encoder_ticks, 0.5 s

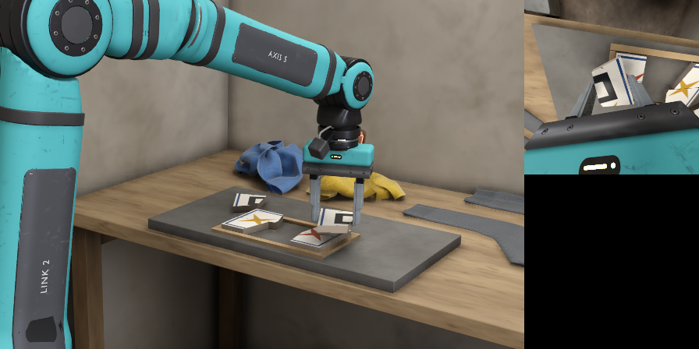R joints 3 2 106 0 72 -31, 669 -36 78, 0 0 -100, -46 89 0, 58. Camera -461 -848 532, 73 63 -27, 66 -75 2
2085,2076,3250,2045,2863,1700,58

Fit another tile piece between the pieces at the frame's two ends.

1988,2049,3289,2045,2851,1156,48
